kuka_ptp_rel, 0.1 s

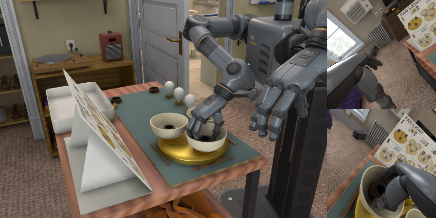R joints 102 2 -91 95 55 -78 109, 415 285 77, 5 2 -100, 97 24 5, 44, tips 16 16 124, 26 77 125, 6 76 125, -14 42 57. L joints -23 67 64 121 74 -101 21, 352 572 276, -1 0 -100, -94 -35 1, 96, tips 17 13 122, 29 -106 123, 6 -107 125, -18 -107 121. Torso joints 579. Camera 630 1012 518, -11 -90 -41, -99 13 -3

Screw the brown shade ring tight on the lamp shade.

R: PTP_REL {A1 1.96, A2 -1.32, A3 -0.64, A4 -1.53, A5 2.83, A6 -0.73, A7 2.70}
R: GRIP(29.1)
L: PTP_REL {A1 -0.06, A2 -0.16, A3 0.02, A4 0.05, A5 -0.05, A6 0.05, A7 -0.09}
